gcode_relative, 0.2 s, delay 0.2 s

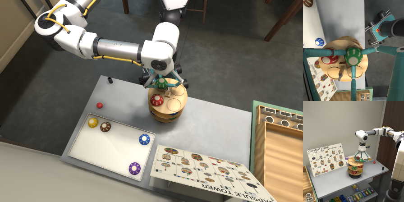R 397 -185 190, 0 0 -100, -39 92 0, 49, tips 0 -30 169, 27 16 170, -26 16 170. Base. Camera 764 -328 879, -40 10 -91, 27 96 -1

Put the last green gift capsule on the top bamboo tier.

G91 G1 X-0.3 Y-0.9 Z-0.7 A0.0 B0.0 C0.0 S33.5
